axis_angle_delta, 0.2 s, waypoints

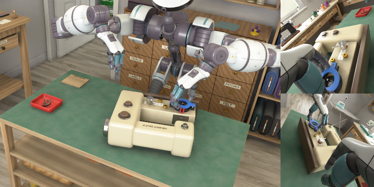R 687 -70 204, 0 0 -100, 46 89 0, 5, tips 22 40 153, 24 77 155, 9 54 93. L 687 279 133, 1 -3 -100, -87 49 -2, 65, tips 21 -12 153, 34 -97 155, 9 -97 155. Base. Camera 1873 537 874, -80 -31 -52, -41 91 8

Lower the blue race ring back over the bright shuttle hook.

right position: 0.0 0.0 0.0; thumb: 0.0 0.0 0.0; middle: 0.0 0.0 0.0
left position: 0.0 0.0 -0.6; gripper: 5.0; thumb: 0.0 -1.2 0.0; index: -0.1 0.6 0.0; middle: 0.0 0.6 -0.1
base: 0.0 0.0 0.0
